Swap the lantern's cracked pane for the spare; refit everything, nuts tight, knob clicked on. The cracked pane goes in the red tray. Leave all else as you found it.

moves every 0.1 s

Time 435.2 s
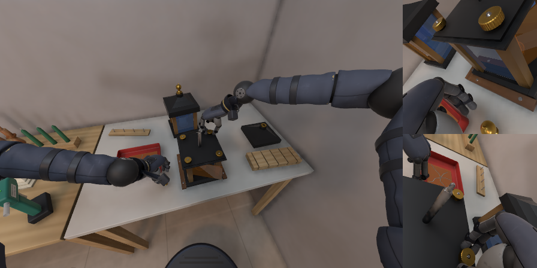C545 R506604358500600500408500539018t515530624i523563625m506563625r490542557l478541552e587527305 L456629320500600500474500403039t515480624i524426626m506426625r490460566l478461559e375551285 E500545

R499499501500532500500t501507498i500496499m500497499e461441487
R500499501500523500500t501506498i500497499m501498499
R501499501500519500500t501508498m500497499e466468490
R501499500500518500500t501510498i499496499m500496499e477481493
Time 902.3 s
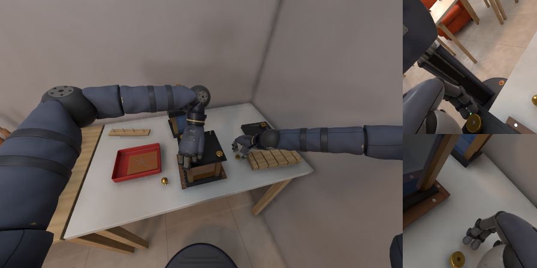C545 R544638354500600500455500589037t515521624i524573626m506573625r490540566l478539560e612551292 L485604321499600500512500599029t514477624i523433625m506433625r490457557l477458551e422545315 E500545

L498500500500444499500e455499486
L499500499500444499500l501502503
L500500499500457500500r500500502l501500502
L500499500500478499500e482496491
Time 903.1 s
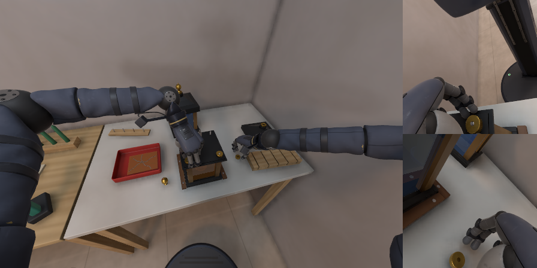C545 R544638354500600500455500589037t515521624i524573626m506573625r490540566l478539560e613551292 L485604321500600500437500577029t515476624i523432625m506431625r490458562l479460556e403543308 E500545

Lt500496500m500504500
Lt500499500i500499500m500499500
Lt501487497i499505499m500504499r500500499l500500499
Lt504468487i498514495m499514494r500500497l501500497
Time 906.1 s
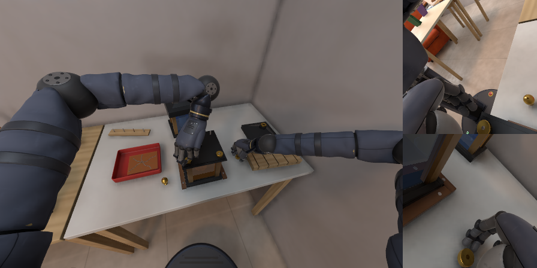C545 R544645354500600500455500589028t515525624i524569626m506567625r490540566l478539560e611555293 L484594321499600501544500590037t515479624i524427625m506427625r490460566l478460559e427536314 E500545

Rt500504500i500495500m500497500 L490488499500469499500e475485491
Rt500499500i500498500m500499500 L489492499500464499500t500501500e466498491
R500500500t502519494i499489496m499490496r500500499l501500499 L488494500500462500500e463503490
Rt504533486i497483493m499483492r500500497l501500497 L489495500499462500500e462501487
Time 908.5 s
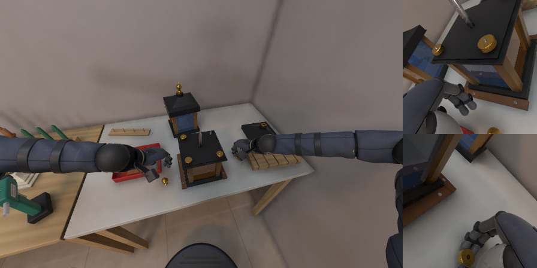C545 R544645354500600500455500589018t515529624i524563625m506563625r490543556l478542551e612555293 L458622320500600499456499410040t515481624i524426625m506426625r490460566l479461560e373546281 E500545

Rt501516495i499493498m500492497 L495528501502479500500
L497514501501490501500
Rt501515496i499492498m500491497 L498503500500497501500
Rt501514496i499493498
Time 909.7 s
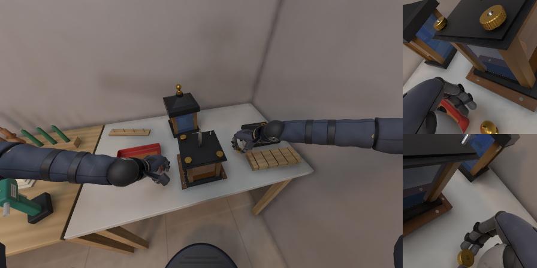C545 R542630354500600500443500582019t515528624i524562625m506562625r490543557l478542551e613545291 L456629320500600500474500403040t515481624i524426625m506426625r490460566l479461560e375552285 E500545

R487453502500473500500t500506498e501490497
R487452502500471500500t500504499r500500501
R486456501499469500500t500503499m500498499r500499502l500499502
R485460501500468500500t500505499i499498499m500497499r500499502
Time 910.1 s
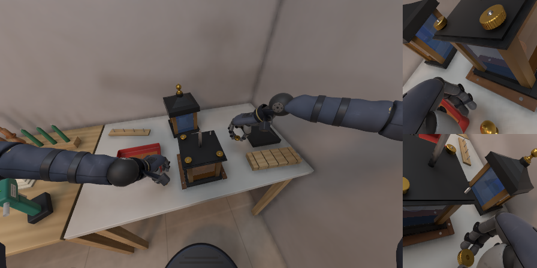C545 R536608355501600500412500548020t515528624i524563626m506563625r490542559l479541553e612542291 L456629320500600500474500403040t515481624i524426625m506426625r490460566l479461560e375552285 E500545

R484468501500467501500t500507499i499497499m500496499r500500501l500500501
R483475501500466501500t501510498i499496499m500495498r500501498l500501499
R484484501499465500500t501511497m500494497l501501498e473504524
R484489501500465499500t501509498m500495498r500501497e469503525
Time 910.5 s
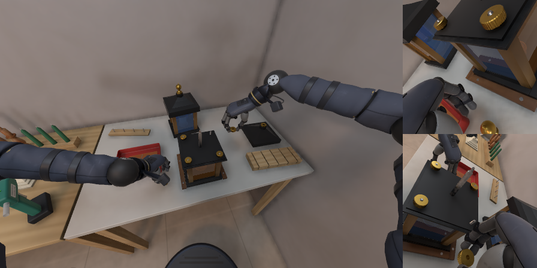C545 R529597355500600500400500500019t515529624i524563626m506562625r490542558l478541553e604545299 L456629320500600500474500403040t515481624i524426625m506426625r490460566l479461560e375552285 E500545

R483494502500464500500t500507498i500497499l500501498e464502525
R483498501500464500500t500505499m500496499l500500499
R482499502500464500500i500498499m500497499r500500501
R482500501500463499500t500505499r500499502l500499502
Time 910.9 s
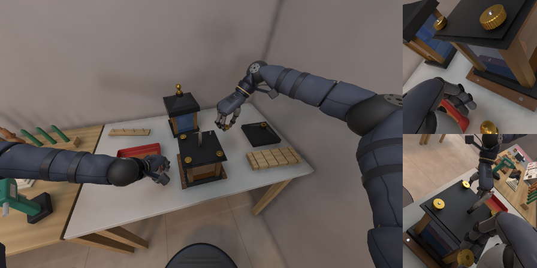C545 R522595356499600500414500450019t515528624i524562625m506563625r490543557l478541552e588546309 L456629320500600500474500403040t515481624i524426625m506426625r490460566l479461560e375552285 E500545

R483500501500463499500t500505499
R483500501500464499500t500506499e448497515
R483500501500464500500t500508498i499497499m500496498e445493512
R483499502501464500500r500500499l501500499
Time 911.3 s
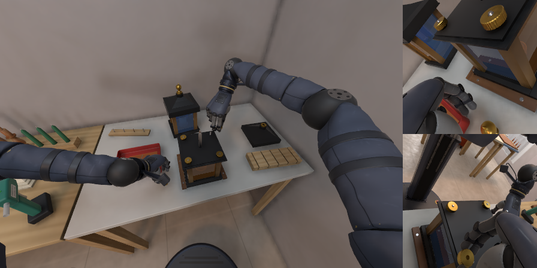C545 R515595356500600500452499412019t515528624i524563625m506563625r490542559l478541554e566546316 L456629320500600500474500403040t515481624i524426625m506426625r490460566l479461560e375552285 E500545

R486499501501470499500l501501499
R489499501500476499500t501509498m500495498r499501498e461497500
R491500500500478499500t501511497i499496499m500494498l500501499e463487497
R491500500501481500500i499495499e465482496
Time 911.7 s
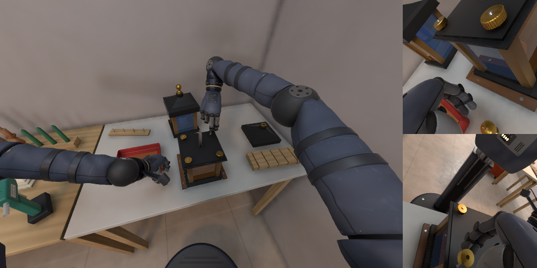C545 R510595357500600499485499401019t515529624i524563625m507563625r490542557l479541552e548544316 L457629320500600500474500403040t515481624i524426625m506426625r490460566l479461560e375552285 E500545

R493499500501485500500r500501499l500500499e468483495
R494499501500487500500e469487493
R495499501500488500500t500509498i499496499l500500499e470489492
R497500501501493500500t500508498m500495498r500500499e480492495
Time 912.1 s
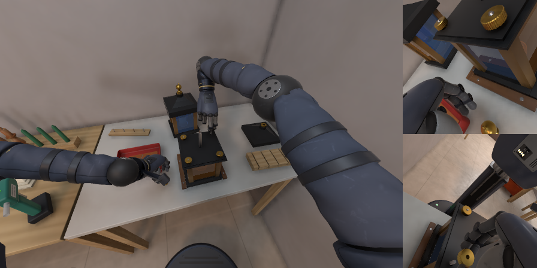C545 R506595357500600500510500401019t515529624i524563625m507563625r490543556l478542551e535538314 L457629320500600500474500403040t515481624i524426625m506426625r490460566l479461560e375552285 E500545

Rt500507498i500497499
R502500500500500499500t500506498r500499500l501500501
Rt500506499m499496499r500499501
R501500500500500500500t501508498m499495498
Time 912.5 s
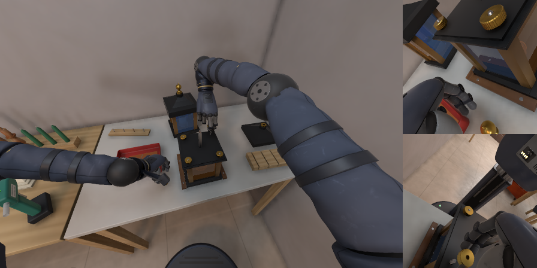C545 R506595357500600500512500401019t515528624i524562625m507563625r490543556l478542551e533537313 L456629320500600500474500403040t515481624i524426625m506426625r490460566l479461560e375552285 E500545

R500500500t501512497i499496499m499494498
R501505499r500501500
R503511499r500501499l500500499
R503513500t501510498e506507503
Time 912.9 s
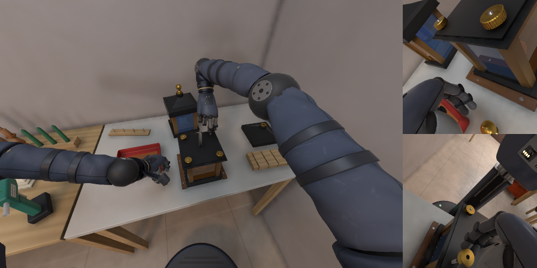C545 R507597357500600500512500401018t515529624i524563625m506562625r490543557l478542552e534538313 L457629320500600500474500403040t515481624i524426625m506426625r490460566l479461560e375552285 E500545

R501511500t501509498e505509504
R500509500t500508498i499496499e504508502
R500506500t500507498i499497499m500495498
R500503499t500506499m501496499l500500501
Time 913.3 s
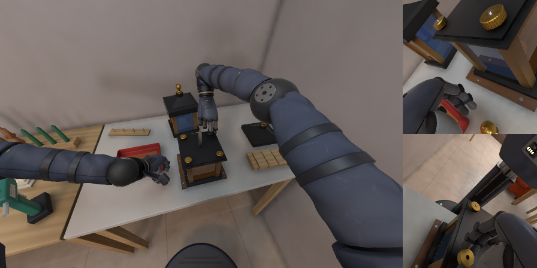C545 R507601357500600500512500401019t515529624i524563625m506562625r490543556l478542551e535541314 L456629320500600500474500403040t515481624i524426625m506426625r490460566l479461560e375552285 E500545

R500501499t500505499i500498500r500499501
Rt500506499r500499502l501499502
Rt500505499m500497499
Rt500504499i499499499r500500502
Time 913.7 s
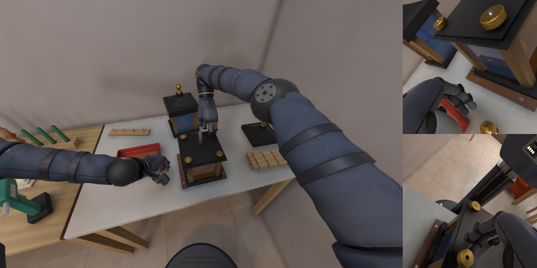C545 R507601357500600500512500401019t515528624i524563626m507562626r490542558l479541553e535540314 L456629320500600500474500403040t515481624i524426625m506426625r490460566l479461560e375552285 E500545

R500503500t500503499m499498499r500499502l500500502
R500506500r500499503l500499502
R500505500t500504499i500499500l500499502
R500502501t500508498i500497499m500496498
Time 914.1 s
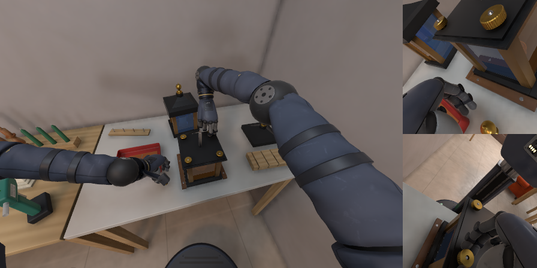C545 R507603357500600500512500401020t515528624i523563625m506562625r490541561l478540555e535542314 L456629320500600500474500403040t515481624i524426625m506426625r490460566l479461560e375552285 E500545

Rt500512497i500495499m500494498r500500499l501501499
Rt501515496i499493498m500492497r500501497l501501498
Rt501516496i499493498
Rt501514496r500501497l500501498
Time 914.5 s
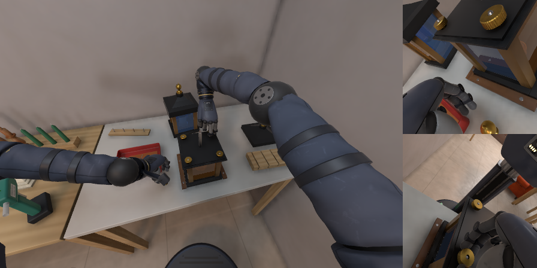C545 R507603357500600500512500401018t515529624i524562625m506562625r490542559l479541554e535542315 L456629320500600500474500403040t515481624i524426625m506426625r490460566l479461560e375552285 E500545

R501500500500510500500t500511497i499495498m500493497l500501498e511503504
R501501500500530500500t500509498i499496499m500495498r499501498e533504507
R501501500500546501500t500507498i499497499e555504508
R501500500500552501500e567505504
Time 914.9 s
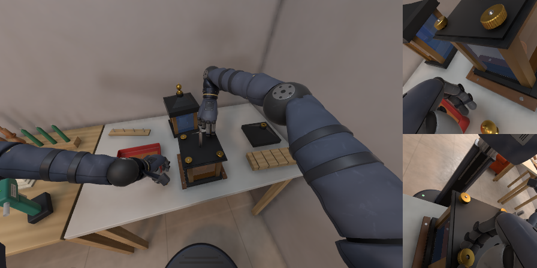C545 R507603357500600500475501403018t514529624i524563625m506562625r490543557l478542552e548543317 L457629320500600500474500403040t515481624i524426625m506426625r490460566l479461560e375552285 E500545

R501500500499553501500m500495498e571511498
R500500500500553501500t502509498i499496499m500494498
R500500500500553500500t502513497i499495499m500493497
R500499500500554500500t502514497i499494499m499492497
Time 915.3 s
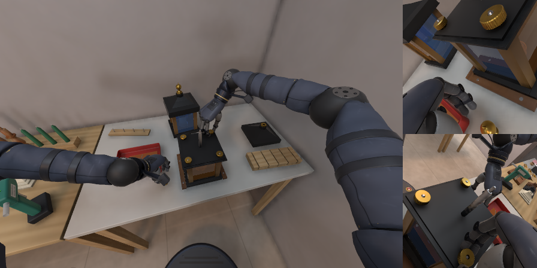C545 R507603357501600500414501448018t514529624i524563625m507563625r490543557l478542552e575544314 L456629320500600500474500403040t515481624i524426625m506426625r490460566l479461560e375552285 E500545

R501500500500554501500l500500499e546480480
R501500500500553501500t502511497i499495498m500493497e533467479
R500500500500551501500t501508498i499496499m500495498
R499500500501546500500t501505498i499497499m500496498e496447484
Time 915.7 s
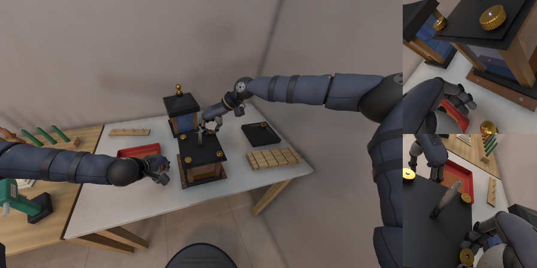C545 R507603358500600499403501523018t515529624i524563625m506563625r490543556l478542551e588532306 L456629320500600500474500403040t515481624i524426625m506426625r490460566l479461560e375552285 E500545

R499500499501541500500t500504499i499498500m500497499r500500501l501500501
R500500499500533501500t500504499r500499502l501499502e462441486
R500500500500523501500t501507499m500496499l501499503
R501500500500517500500t502508498i500497499m500495498l500500501e467470491
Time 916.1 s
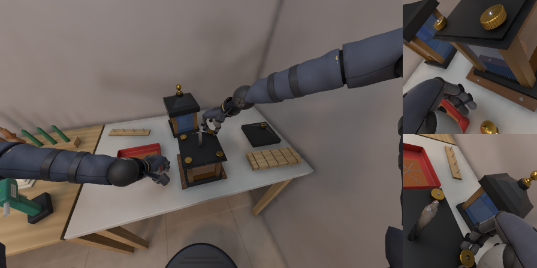C545 R507603357499600500424499565020t514528624i523562626m506563625r490542558l479541553e576510300 L457629320500600500474500403040t515481624i524426625m506426625r490460566l479461560e375552285 E500545

R502500500499516499500t503507498i500498499r500500499e480484494
R501500499499516499500t502505499i500499499m500496499e488492497
R501500499500516500500t502505499i499498499r500500501e490494498
R500500499500517500500t501508499i499496499m500494498r500500501l501500501e490494498
